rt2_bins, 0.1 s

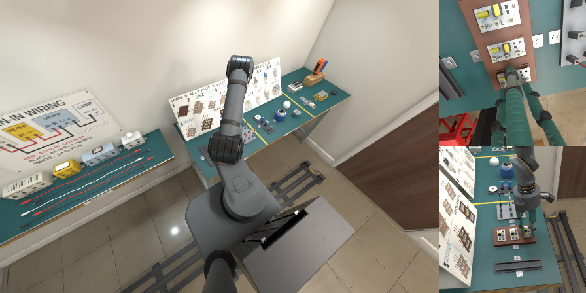R 388 -209 40, -6 2 -100, 49 -87 -5, 38. Camera -4 133 893, 45 -28 -85, -54 -84 0

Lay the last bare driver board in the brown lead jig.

0 129 129 127 126 125 128 201
